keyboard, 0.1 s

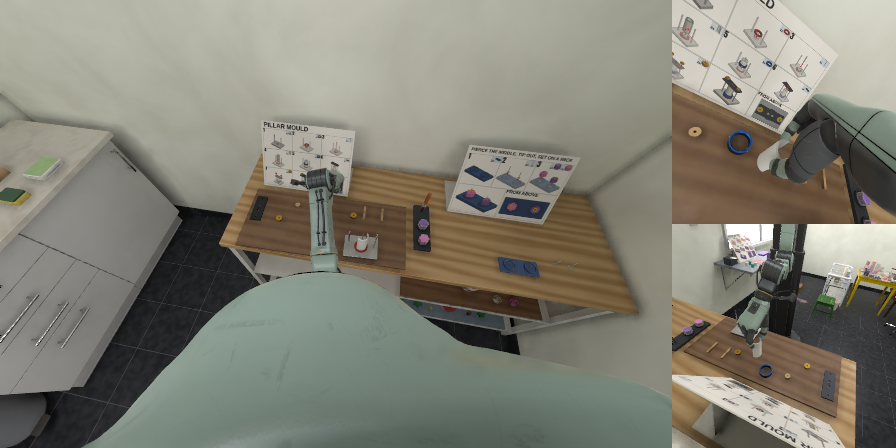R -29 795 618, -1 100 0, 34 0 94, 23, tips 20 27 148, 20 83 150, 8 54 76, -14 52 67. Camera 943, 0 86 52, 100 0 0

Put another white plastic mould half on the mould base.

> d9 r2 s6 e3 x15
